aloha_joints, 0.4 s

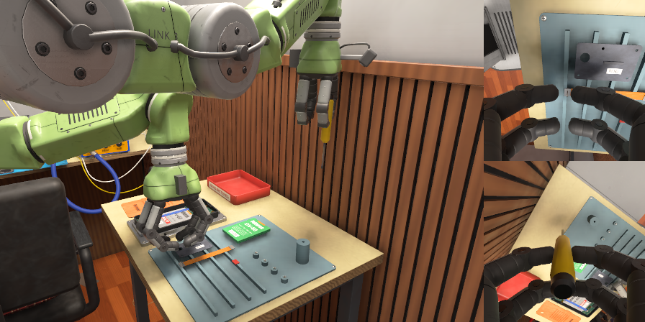R joints -12 36 37 46 105 164 -90, 627 -87 1061, 0 0 -100, -89 -46 0, 11, tips 19 -14 131, 18 13 131, -18 6 130, -18 -6 130. L joints -25 -25 54 75 144 131 -27, 377 5 866, -8 -18 -98, 99 -13 -6, 11, tips 18 13 131, 18 -13 131, -18 -12 130, -18 12 131. Torso joints 769. Base. Camera 116 -478 1218, 61 72 -34, 76 -65 0
[-0.440, -0.435, 0.943, 1.314, 2.512, 2.280, -0.464, 0.08, 0.018, 0.013, 0.131, 0.018, -0.013, 0.131, -0.018, -0.012, 0.130, -0.018, 0.012, 0.131, -0.202, 0.624, 0.643, 0.794, 1.840, 2.865, -1.575, 0.09, 0.019, -0.014, 0.131, 0.018, 0.013, 0.131, -0.018, 0.006, 0.130, -0.018, -0.006, 0.130, 0.769, 0.000, 0.000, 0.000]

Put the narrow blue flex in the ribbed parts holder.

[-0.174, -0.554, 1.019, 1.358, 2.462, 2.305, -0.762, 0.07, 0.018, 0.013, 0.130, 0.018, -0.013, 0.131, -0.018, -0.012, 0.130, -0.018, 0.013, 0.131, -0.202, 0.625, 0.641, 0.795, 1.841, 2.864, -1.574, 0.00, 0.018, -0.006, 0.126, 0.021, -0.002, 0.122, -0.018, -0.005, 0.122, -0.018, 0.006, 0.122, 0.769, 0.000, 0.000, 0.000]
